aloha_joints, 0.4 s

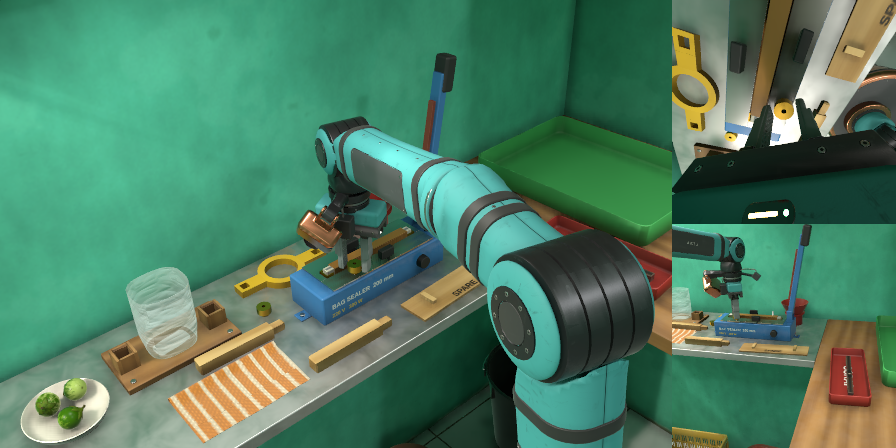R joints 39 3 99 0 77 -136, 551 -393 930, 0 0 -100, -99 -13 0, 33. Camera 29 486 1656, 45 -72 -53, -87 -49 -7
[0.675, 0.058, 1.732, -0.001, 1.347, -2.379, 0.30]

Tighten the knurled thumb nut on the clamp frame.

[0.676, 0.060, 1.729, 0.001, 1.354, -1.592, 0.18]
